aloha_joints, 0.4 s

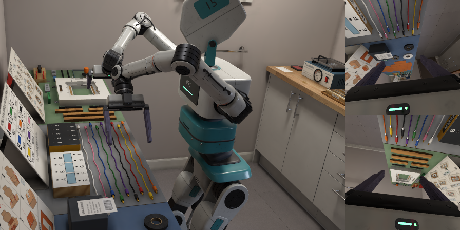R joints 133 28 -131 104 -80 105 -32, 437 -332 210, -1 -70 -71, 100 -1 0, 128. L joints 132 9 -130 95 -68 103 -29, 444 230 210, 1 71 -71, -100 1 0, 128. Torso joints 352. Base. Camera 768 1420 840, -34 -86 -39, -94 33 10
[2.300, 0.166, -2.262, 1.650, -1.191, 1.802, -0.498, 1.00, 2.319, 0.485, -2.290, 1.820, -1.390, 1.839, -0.566, 1.00, 0.352, 0.000, 0.000, 0.000]

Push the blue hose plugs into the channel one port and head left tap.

[2.200, 0.129, -2.295, 1.559, -1.244, 1.762, -0.517, 0.69, 2.216, 0.443, -2.312, 1.735, -1.446, 1.787, -0.569, 0.69, 0.352, 0.000, 0.000, 0.000]
